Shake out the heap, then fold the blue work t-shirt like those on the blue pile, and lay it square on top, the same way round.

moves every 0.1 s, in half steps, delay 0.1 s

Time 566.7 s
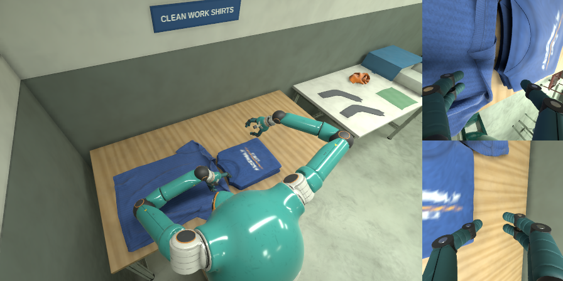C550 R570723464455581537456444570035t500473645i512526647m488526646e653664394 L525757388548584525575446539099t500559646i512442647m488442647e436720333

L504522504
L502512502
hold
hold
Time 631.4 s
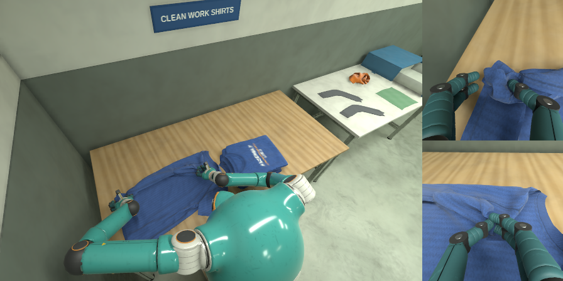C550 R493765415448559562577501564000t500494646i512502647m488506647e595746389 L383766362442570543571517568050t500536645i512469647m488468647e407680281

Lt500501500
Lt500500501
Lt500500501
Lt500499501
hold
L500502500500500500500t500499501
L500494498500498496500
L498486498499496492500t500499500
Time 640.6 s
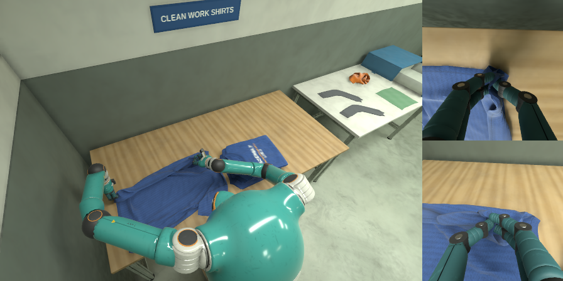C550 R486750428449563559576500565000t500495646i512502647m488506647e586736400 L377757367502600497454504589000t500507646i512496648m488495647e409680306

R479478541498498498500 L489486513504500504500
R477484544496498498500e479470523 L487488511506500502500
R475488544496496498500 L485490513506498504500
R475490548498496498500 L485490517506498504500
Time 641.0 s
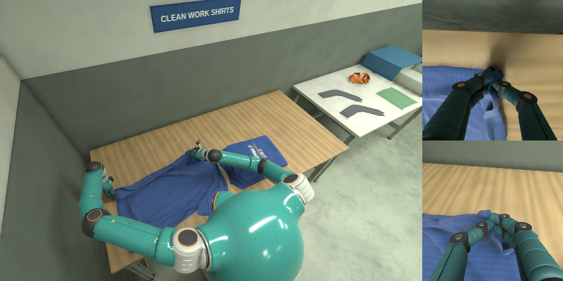C550 R481746438449565556575501567000t500495646i512502647m488506647e582730404 L374754370500600501454499589000t500507646i512496648m488495647e409679307

R475490548498496498500 L485490519508498503500
R475492548498496496500 L483492521508498503500
R473492550498496496500 L482494525508498503500
R471494550498496498500e473468516 L482494527508498503500
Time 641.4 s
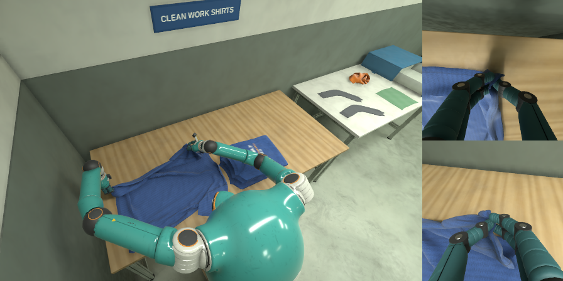C550 R476745448449567554572500569000t500495646i512502647m488506647e576724407 L370753374497600506453493588000t500507646i512496648m488495647e410680309

R473496546498496498500 L482494525506498506500
R478496539498496498500 L483496521504498504500
R484496529 L487498515504498502500
R489500521 L493500510504498502500
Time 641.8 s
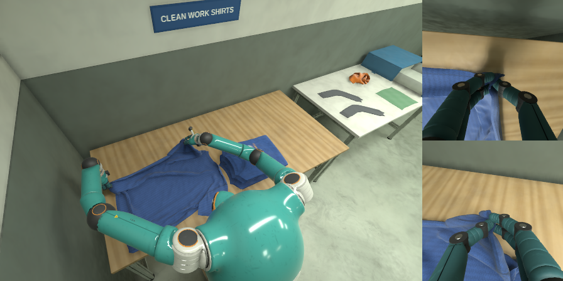C550 R470744458448569551570500571000t500495646i512502647m488506647e571719410 L366751380495599511452488587000t500507646i512496648m488495647e411681314

R493500510500500500500 L496500506502500502500
L498500502
hold
hold
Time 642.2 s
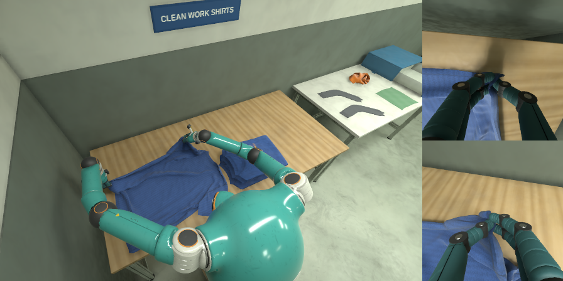C550 R469744459448569551570500571000t500495646i512502647m488506647e570718410 L366751381494599512451487586000t500507646i512496648m488495647e411681314

hold
hold
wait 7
R496504506500498500500 L498502502
R493508512502498502500
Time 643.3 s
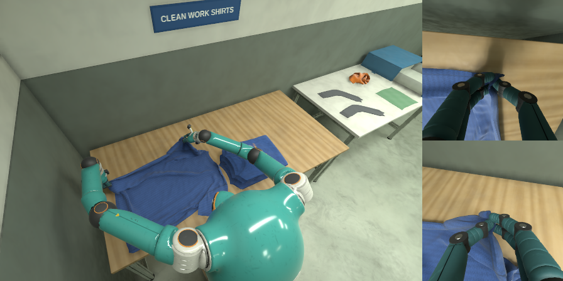C550 R469745460448569550570500571000t500495646i512502647m488506647e570718410 L365752381494599512451486586000t500507646i512496648m488495647e412681314

R489512519 L498502504502500502500
R485516523504498504500 L496504506504500502500
R482518529506498506500 L494506506504500502500
R480522533506498508500 L494506506504500502500
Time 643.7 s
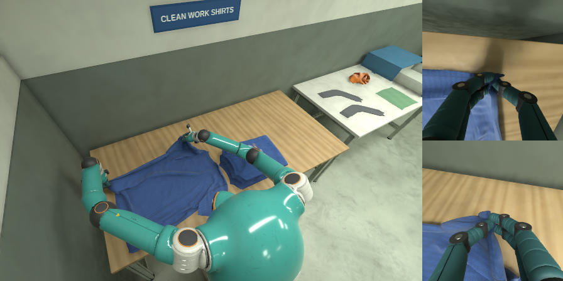C550 R466748465446566552569500572000t500495646i512502647m488506647e567718409 L365753382493599514452484586000t500507646i512496648m488495647e412682315

R478522535506498508500 L495504508504500502500
R480522535506498508500 L495504508504500502500
R482520531504498506500 L494504506504500502500
R484518527504498506500 L494504504
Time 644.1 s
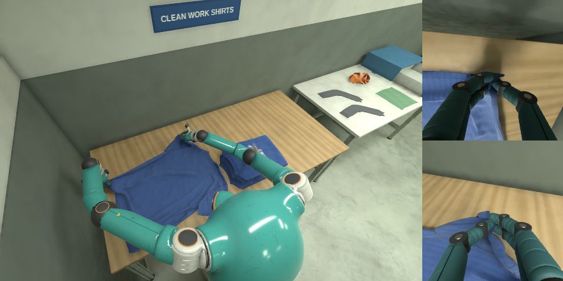C550 R462753473442561553568501573000t500495646i512501647m488506647e562717407 L363754384492598517452481586000t500507646i512496648m488495647e412683315

R487512519 L496504504502500502500
R493510514502500502500
R496504506502500502500
L500500500
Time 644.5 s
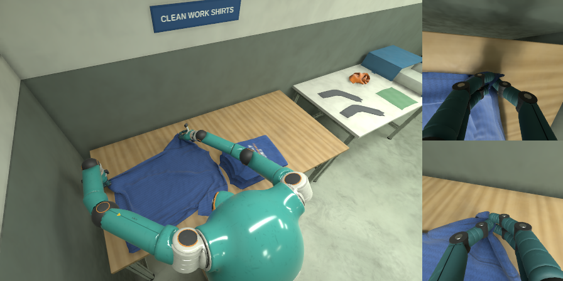C550 R459755476440559554567500574000t500495646i512501647m488506647e559716406 L363754384491598518452480585000t500507646i512496648m488495647e412683315

R500500500
R500500502
hold
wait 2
R502494494 L500498498
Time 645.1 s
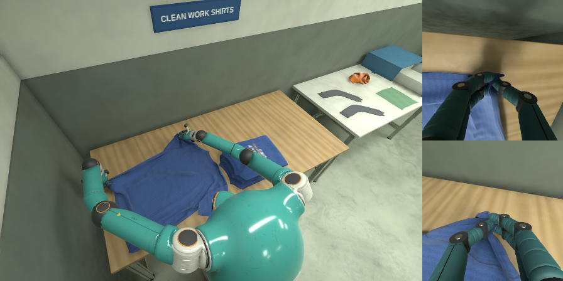C550 R459755476440559554567500574000t500495646i512501647m488506647e559716406 L363754384491598518452480585000t500507646i512496648m488495647e412684315

R505488490e516502507 L502498496502500502500
R511482483500502500500e525506508 L504496494504500502500
R514478475e526512506 L507496490504500502500
R518476469500504500500e530516504 L509496487504500502500
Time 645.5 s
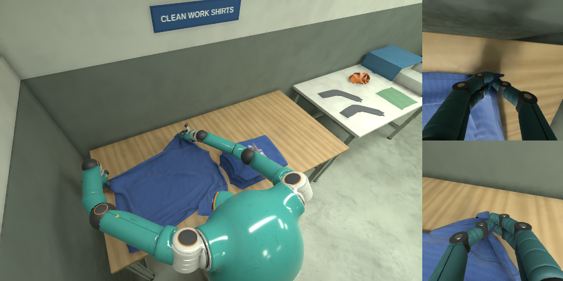C550 R461752473441559555568501573000t500495646i512501647m488506647e563717407 L363753384490597520452478585000t500507646i512496648m488495647e410682311

R520474467 L509496485504500502500
R522478463500504500500 L509496485506498502500
R524482460500504500500 L511498485506498502500
R526486460502504500500 L511500483506498504500
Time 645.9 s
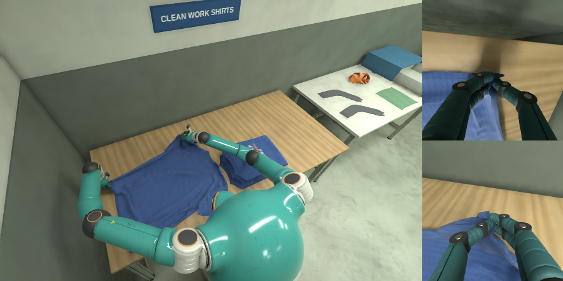C550 R465746465442559557570500571000t500495646i512501647m488506647e570722407 L365753380488596523452474584000t500507646i512496648m488495647e408680303

R528488460502506502500 L513502483506498504500
R528490460500506502500e528520494 L513500481506496502500
R528496460500506500500e526518494 L513502481506496502500
R526502460502504500500e523522491 L515504479506498504500
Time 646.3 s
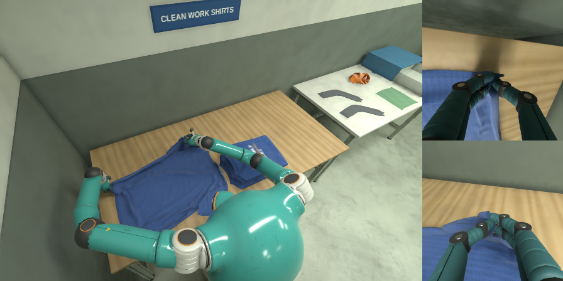C550 R471744457444558560573500568000t500495646i512501647m488506647e576726406 L368753377485595527451469581000t500507646i512496648m488495647e407678295

R526510460500504502500e523526487 L519508477506498504500
R526516460500504502500e523526483 L518510475508496503500
R526524462502506500500e523528481 L518516475508496503500
R524530464502506500500 L518518475506498504500
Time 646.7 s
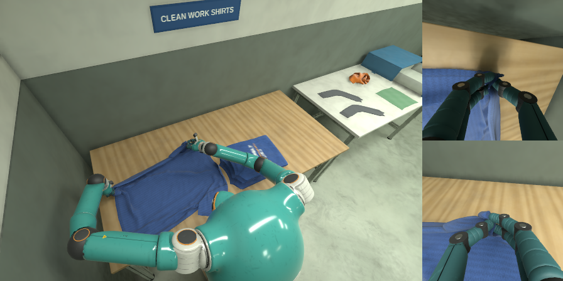C550 R477746448446557562575501566000t500495646i512501647m488506647e581732402 L372755372481593532450463578000t500507646i512496648m488495647e407676287

R524532466500504502500 L518520475506498502500e500488474
R522530469500504502500 L517518479506498502500
R522532469 L517520481506498504500
R520534471502502500500 L513522481504496504500
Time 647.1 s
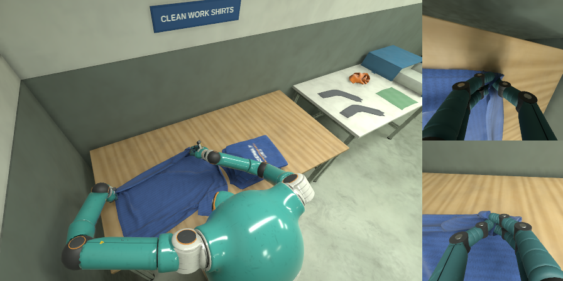C550 R482753441447556564578501563000t500495646i512501647m488506647e586739397 L375759367478591536449458576000t500507646i512496648m488495647e407674281

R518536473502504500500e521520479 L513522481504496502500
R517536477 L511520483504498502500
R515532481 L509520487504498502500
R511526485500502502500 L507516492
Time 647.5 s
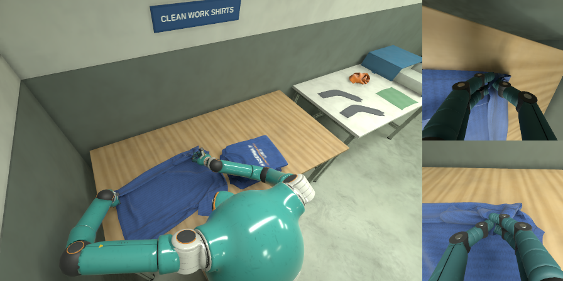C550 R486760435449555566579500562000t500495646i512501647m488506647e590743392 L378763363475589538449455573000t500507646i512496648m488495647e407675278

R505518490 L506510494502500502500
R504510496 L502506496
R502504498
hold
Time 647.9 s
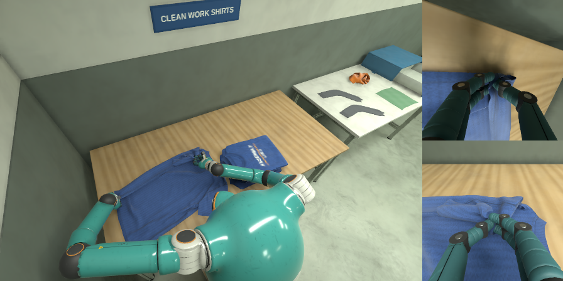C550 R488764433449555566579501561000t500495646i512501647m488506647e591745390 L378765362474588539449453572000t500507646i512496648m488495647e407675278

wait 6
R502502498
R504506494 L502502498
R505508492500500498500 L502502496
R505506492 L502502494
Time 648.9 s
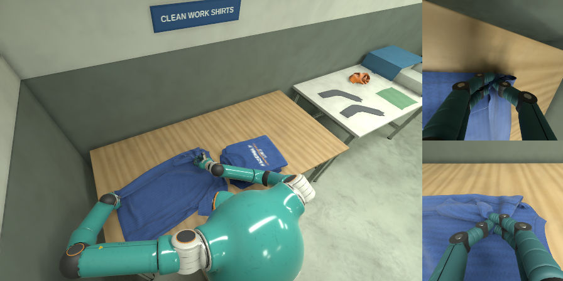C550 R488764432449555566579501561000t500495646i512501647m488506647e592745390 L379766362474588539449453572000t500507646i512496648m488495647e407675277

R505506492 L504504494
R507508492
R507508492498500500500 L502502496
R506506494 L502502496
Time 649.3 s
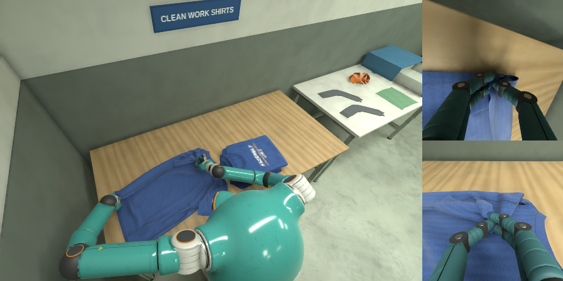C550 R489766430449555566579500561000t500495646i512501647m488506647e593746388 L379766361474588539449453572000t500507646i512496648m488495647e407675277

hold
hold
R500500500
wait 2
Lt500470481
Rt500521486i500485491m500483490 Lt500477486i500518490m500515491
Rt500501496i500504498m500501497 Lt500496495i500500496m500499497
Rt500483499i500519500m500517499 Lt500513499i500484499m500485500
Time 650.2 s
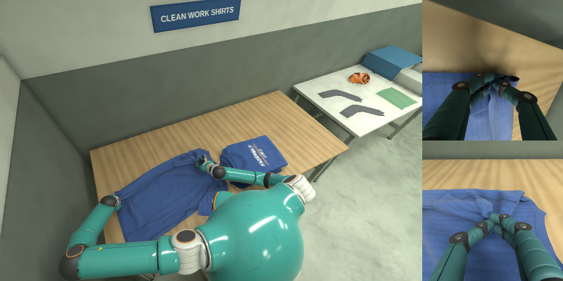C550 R490766430449556566579501561000t500494645i512502646m488506647e593746388 L379766360474588539449453572000t500507646i512495647m488494646e407675276

Rt500479501i500524501m500520500 Lt500517500i500481499m500482500
Rt500478501i500523501m500519501 Lt500519501i500481501m500481501
Rt500490500i500512500m500509500 Lt500509500i500491500m500491500
Rt500497500i500504500m500503500 Lt500502500
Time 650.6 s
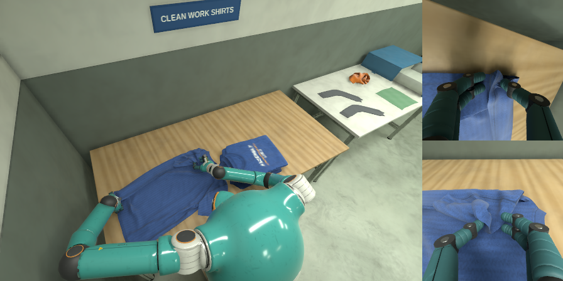C550 R490766430449556566579501561036t500472645i512526647m488525647e593746388 L379766360474588539449453572031t500525645i512478646m488477646e407675276

Rt500501500i500499500 L500502498t500501500
Lt500496499i500502500m500502500
Lt500492498i500506499m500505499
Lt500488496i500508498m500508498
Lt500492498i500506499m500506499
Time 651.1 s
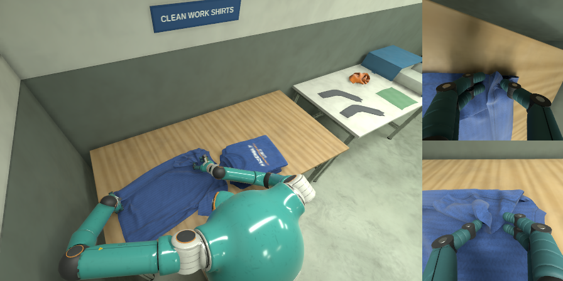C550 R490766430449556566579501561035t500473645i512525647m488526647e593746388 L379767360474588539449453572019t500518643i512482645m488482645e407675276

Lt500497500i500503500m500503500
Lt500501502i500500501m500500501
Lt500503502
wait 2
Li500499501m500499501
R502498498500500498500 L500498500t500501501
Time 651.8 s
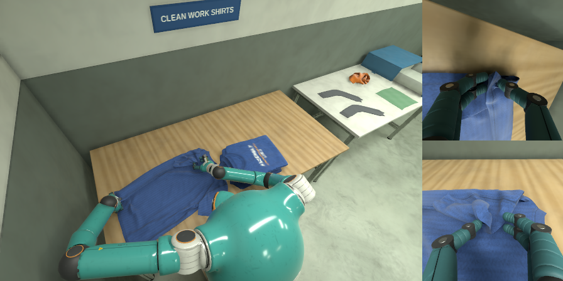C550 R490766430449556566579501561035t500473645i512525647m488526647e593746388 L379766360474588539449453572016t500517644i512484646m488484646e407675276

R505492492 L502490496t500502501
R509484487498500498500e506496506 L504480494498500498500
R515474481e506494508 L505472490
R519466477496500496500e505494510 L509464489496500496500t500502500i500497500m500498500
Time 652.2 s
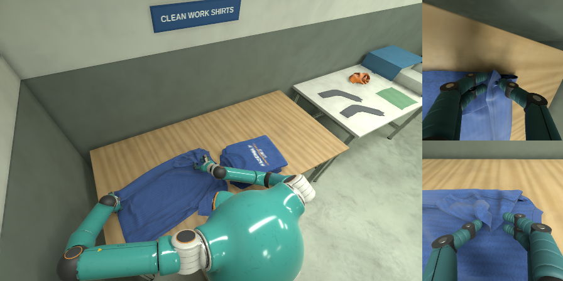C550 R492763427450557565579500561035t500473645i512525647m488526647e594746389 L380763359475589538448454573019t500519645i512483646m488483646e407672275

R518460473493498490500e497490514 L511456489492502497500t500505500i500494500m500494500
R516450475493494484500 L513452491490504495500
R516446475491492479500 L516450493488506493500
R514448475489492477500 L520452495486506493500
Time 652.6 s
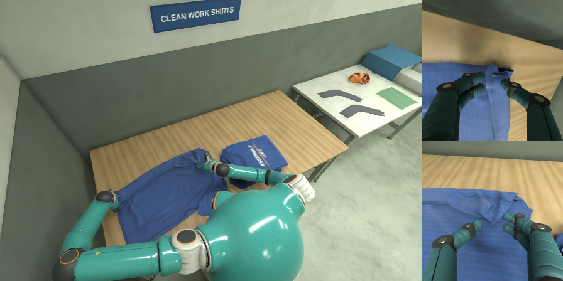C550 R496753421454566560577496564035t500473645i512525647m488526647e592742393 L383753356480592532449462577029t500523645i512478646m488477646e408667272

R513446477488490475500 L524450498486508493500
R513444479488490475500e454460537 L528450498485508491500
R511442481488490475500 L530450500485508491500
R509442483488492475500e448454533 L532452504486508493500
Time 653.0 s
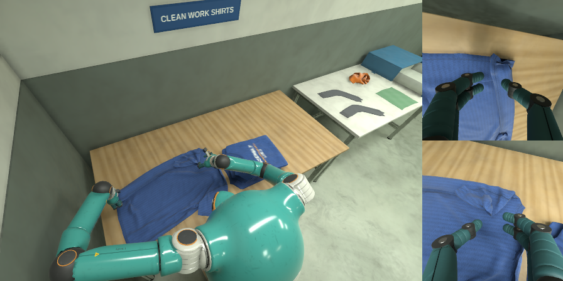C550 R499741416463578550570488571035t500473645i512525647m488526647e583735400 L390742356487596523452473583030t500524645i512477646m488477646e409664273

R505448486489492477500e457438543 L532458506488506495500
R503458490491492481500e475420556 L528464506490504495500
R504468494493496486500e489424551 L520474505492504495500
R504478496496498492500e494446532 L512484503
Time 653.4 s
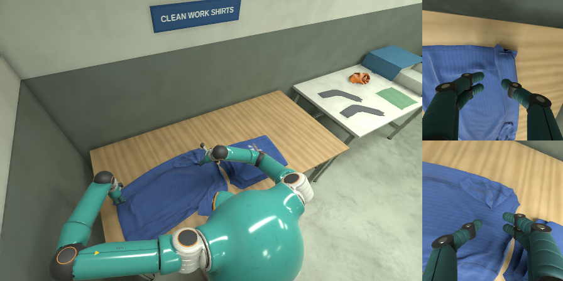C550 R500732413472586543564484575035t500473645i512525647m488526647e577720411 L396734357492598516454482587030t500524645i512477646m488477646e409662275

R500490498498498496500e497474514 L506492502
R500498500e500492502
R500500500
hold
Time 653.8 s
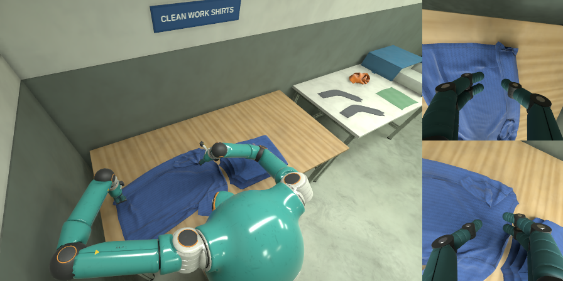C550 R500730413473587542563483576035t500473645i512525647m488526647e577716412 L397733357492598516454482587030t500524645i512477646m488477646e409662275

hold
hold
B493498505
B479495514
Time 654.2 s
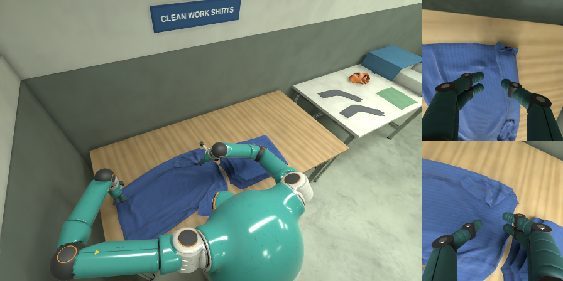C550 R500731413473587541563483576035t500473645i512525647m488526647e577716412 L397733356492599515454483587030t500524645i512477646m488477646e410662274

B464492523
L507492492 B455490530
B452489532
B458490528
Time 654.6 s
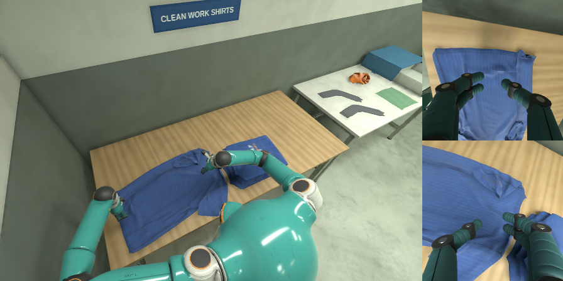C550 R504730394469587539556483581035t500473645i512525647m488526647e580716401 L406732329491598515447482583030t500524645i512477646m488477646e425662250

B470493519
B487497509
hold
hold
